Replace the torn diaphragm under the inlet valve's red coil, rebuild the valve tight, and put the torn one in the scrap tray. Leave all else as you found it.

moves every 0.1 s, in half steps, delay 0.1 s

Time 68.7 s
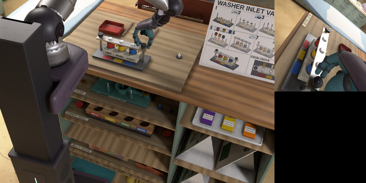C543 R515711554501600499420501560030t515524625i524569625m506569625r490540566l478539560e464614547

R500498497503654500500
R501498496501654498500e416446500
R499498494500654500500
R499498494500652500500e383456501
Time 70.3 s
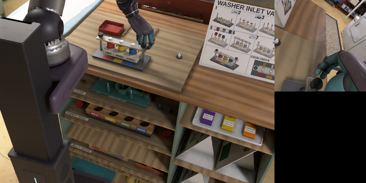C543 R515711553502600501561500420026t515525624i524566625m506565625r490540566l478539560e447594543

R494498501499598504500i500496500m500495500
R494498501500560503500i500496500m500495500
R497500500499532502500i500496500m500495500
Ri500496500m500500499
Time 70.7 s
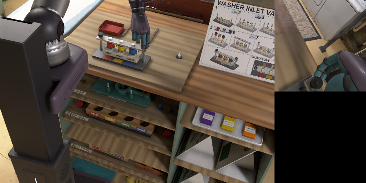C543 R515711553501600500514500401023t515524624i524562625m507561626r490540566l478539560e454599544

Rt500504500i500499500m500498499
Rt501509499i499498499m499496498r500500498l501500498
R500498500502500501500t501515496i499495497m499492497r500500497
R498498499502496501500t501515495i498493497m499491496l501500497
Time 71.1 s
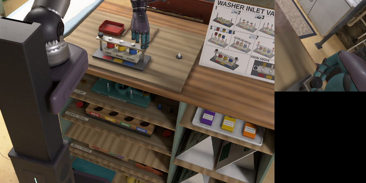C543 R515711553500600499510499401019t515527624i524561626m506561625r490540566l479539559e455600544

R500498497502478501500t501516495i499491497m500490496r500500497
R500498497500452500500t501515496r500500497l500500498
R501498498500416500500t501509498i499493498m500493497l500500498
R501498498501386498500t500511498r500500497l500500498
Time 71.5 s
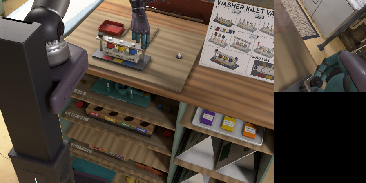C543 R515711553500600500520500402017t515529624i524561625m506559625r490540562l479540556e453598544

R500498500501364498500t500513497i498493498m499493497l501501498e435444477
R500498500501354498500t500515496i499492498m500492497r500501497l500501498
R500498500498350499500t501516495l500501498
R500498500498350499500m500492497r500501498l500500498
